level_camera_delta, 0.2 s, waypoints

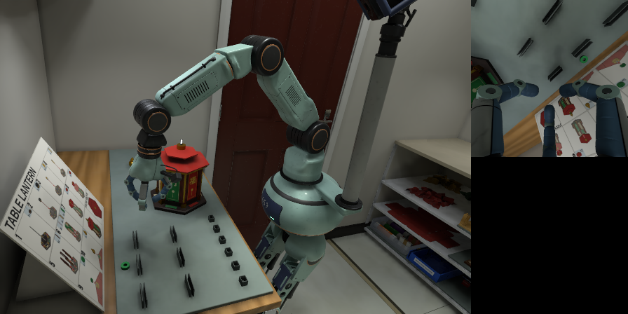R -191 480 698, -6 100 -1, -81 -5 -58, 35, tips 0 -27 133, 22 13 133, -21 12 133. Base. Camera 626, 5 40 91, 99 -13 0

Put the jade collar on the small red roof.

R494528469500479502500t500495501i499500500m501500500 B500500500
